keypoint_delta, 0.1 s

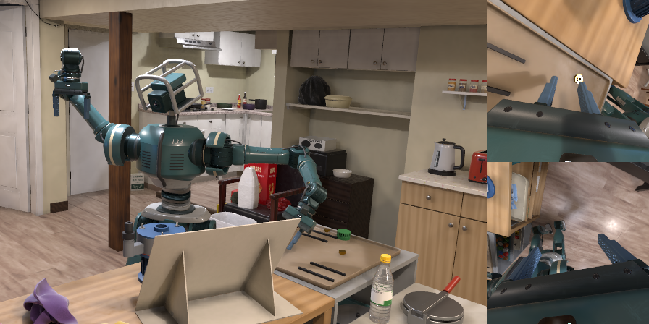R -627 185 1812, 0 100 0, -98 0 20, 110. L 173 580 1636, -51 83 -22, -80 -36 49, 40. Base. Camera 652, 1 18 98, 100 -5 0

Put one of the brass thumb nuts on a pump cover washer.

R500500500 L492507509484486507475481478
